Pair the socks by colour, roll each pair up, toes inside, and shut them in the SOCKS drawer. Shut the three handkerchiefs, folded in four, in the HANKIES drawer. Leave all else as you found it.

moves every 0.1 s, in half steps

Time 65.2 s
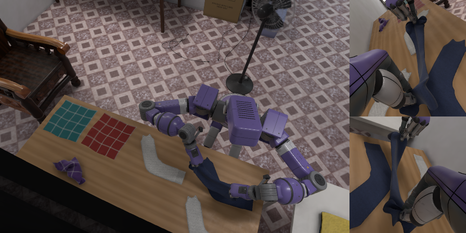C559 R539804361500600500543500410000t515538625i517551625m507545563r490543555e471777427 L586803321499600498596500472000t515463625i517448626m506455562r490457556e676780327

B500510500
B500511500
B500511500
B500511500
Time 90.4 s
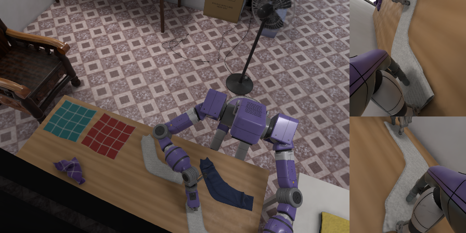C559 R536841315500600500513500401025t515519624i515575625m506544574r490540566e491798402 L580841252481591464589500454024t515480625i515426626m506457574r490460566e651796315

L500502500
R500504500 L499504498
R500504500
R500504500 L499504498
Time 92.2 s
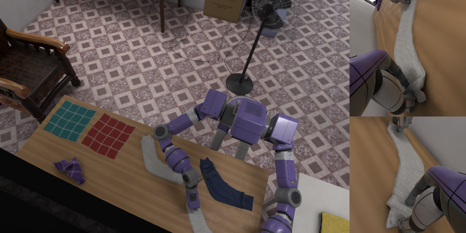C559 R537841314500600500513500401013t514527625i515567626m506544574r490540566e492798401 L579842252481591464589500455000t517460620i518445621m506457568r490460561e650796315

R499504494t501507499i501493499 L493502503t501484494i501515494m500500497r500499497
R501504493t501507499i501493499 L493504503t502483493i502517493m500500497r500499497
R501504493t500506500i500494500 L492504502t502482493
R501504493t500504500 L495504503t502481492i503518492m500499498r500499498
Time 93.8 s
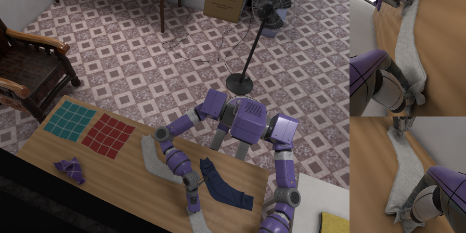C559 R537841310500600500514500401000t515539625i516553626m506544570r490540562e494798398 L576842253481591464589500455000t515461622i517446623m506455562r490457556e649797315

Rm500500497r500500497 Lt503477490
Rt504533485m500500497r500501497
R498502501m500500497 L500504500
R500496500m500500497r500501497 L501498502
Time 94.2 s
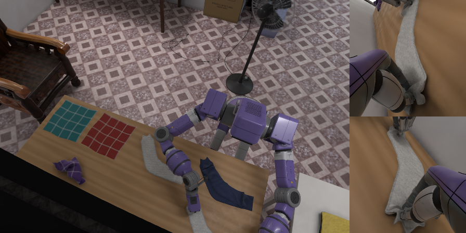C559 R537841310500600500514500401000t515540625i516553626m506544566r490541559e494798398 L576842253481591464589500455000t515460622i517446624m506455562r490457556e649797315

R501490502m500500497 L500492504
R504480503m500501498r500501498 L501482506
R504474505m500501498 L502472508
R504472505r500502499 L502470510
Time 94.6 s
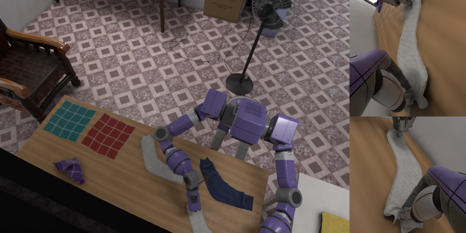C559 R538837311500600500513500401000t515540625i516553626m506545563r490542556e493797398 L576838255481591464589500455000t515460622i517446624m506455562r490457556e651796315

R504472505 L500472509
R504476503 L501478506
R501484502 L501484506
R501492502
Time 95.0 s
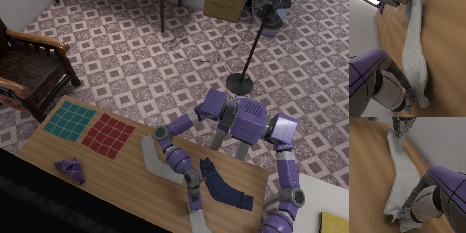C559 R539832312500600500513500401000t515540625i516553626m506545563r490544555e493795398 L576833257481591464589500455000t515460622i517446624m506455562r490457556e653794315

L500498500
hold
hold
hold
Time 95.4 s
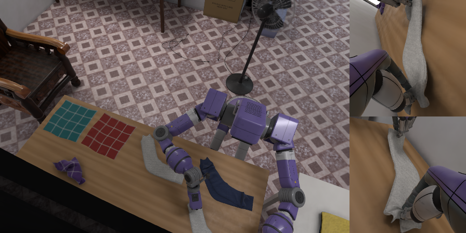C559 R539832312500600500513500401000t515540625i516553626m506545563r490544555e493795397 L576833256481591464589500455000t515460622i517446624m506455562r490457556e653794314

R499484503 L500482504504500498500
R499464507500498500500 L500460509507500497500
R499444516500496500500 L500440518513498494500
R499436527500494500500 L500434529515496491500
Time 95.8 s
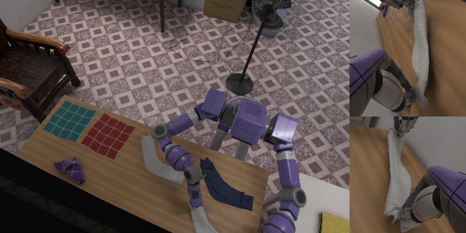C559 R538823315500600499516499401000t515540625i516553626m506545563r490544555e491792398 L576823260485594470590500455000t515460622i517446624m506455562r490457556e652790313

R497438537500494500500 L503436539517496490500
R498448543502494499500e483468525 L505446548522496490500e506468495
R499458554502492499500 L506458559524496489500i503522490
R498470563 L506470570524496489500
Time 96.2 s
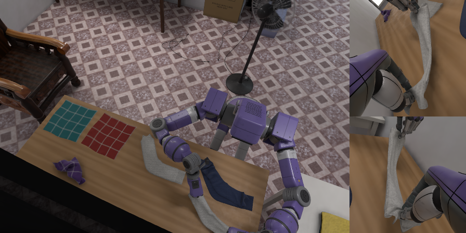C559 R538812325500600499520499402000t515540625i516553626m506545563r490544555e488785404 L578812272493599485591500458000t515460623i518446624m506455562r490457556e654784312

R498482567500494500500 L508480574524496489500t503477490i503522489
R500488566 L508486574521498493500t503476490i503522489
R501494555502496499500 L506494561517498494500
R501496539 L506498546513498494500i504523488
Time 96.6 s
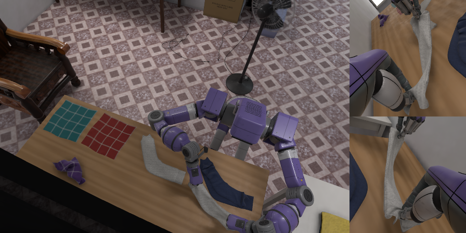C559 R538810338500600499524499403000t515540625i516553626m506545563r490544555e484783415 L580810287499600498592500460000t514460623i516446624m506455562r490457556e658785313

R501500522 L503500525507500497500t504475489
hold
R500500500 L500500500
hold
hold
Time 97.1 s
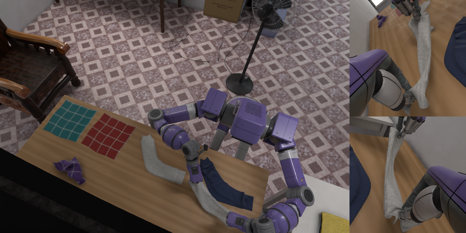C559 R538810340500600500524500403000t515540625i516553626m506545563r490544555e484783417 L580810289500600500592500460000t514460623i516446624m506455562r490457556e659785313

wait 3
B499499500
B498496500
B498492500
B497488500
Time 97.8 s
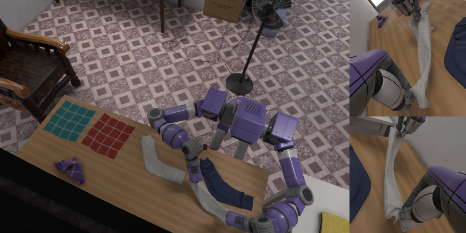C559 R537810341500600500524500403000t515540625i516553626m506545563r490544555e482783419 L579810291500600500592500460000t514460623i516446624m506455562r490457556e658785314

B496484500
B495481500
B495479500
B494476499
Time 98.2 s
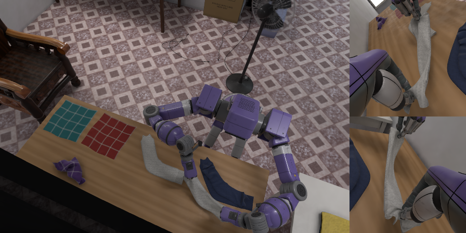C559 R530810346500600500524500403000t515540625i516553626m506545563r490544555e476783424 L572810296500600500592500460000t514460623i516446624m506455562r490457556e651785319

B493473499
B492471500
B492469500
B491466500
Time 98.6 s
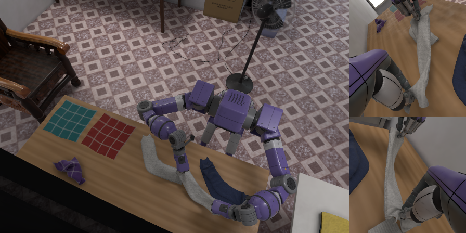C559 R520810355500600500523500403000t515540625i516553626m506545563r490544555e466783432 L562810304500600500592500460000t514460623i516446624m506455562r490457556e641785328

B491465499
B491464499
B490463500
B490462500
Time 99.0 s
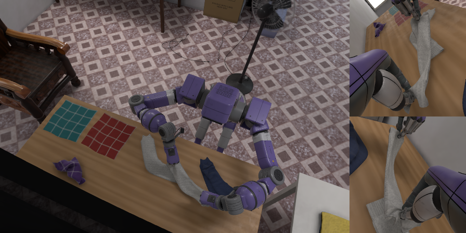C559 R507810365500600500523500403000t515540625i516553626m506545563r490544555e453783443 L549810315500600500592500460000t514460623i516446624m506455562r490457556e628785338

B490461499
B490461499
B490462500
R500500500 B490464500
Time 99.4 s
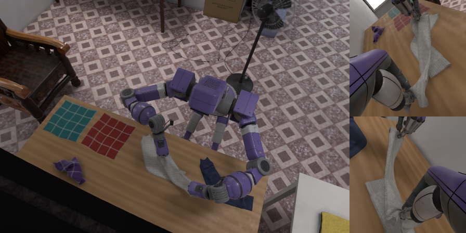C559 R493810377500600500523500403000t515540625i516553626m506545563r490544555e440783455 L535810326500600500592500460000t514460623i516446624m506455562r490457556e614785349

B490464500
B491465499
B492466499
B492468500
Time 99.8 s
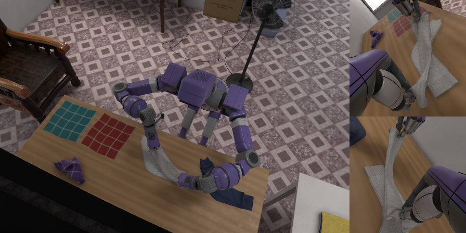C559 R481810387500600500523500403000t515540625i516553626m506545563r490544555e427783465 L522810336500600500591500460000t514460623i516446624m506455562r490457556e602785360

B492471500
B492472500
B494475500
B495479500
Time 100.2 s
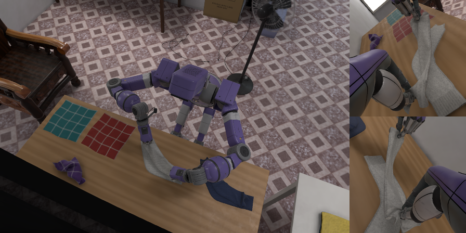C559 R471810396500600500523499403000t515540625i516553626m506545563r490544555e417783473 L513809345500600500591500460000t514460623i516446624m506455562r490457556e592785368

B495481499
B496484499
B497488500
B497492500
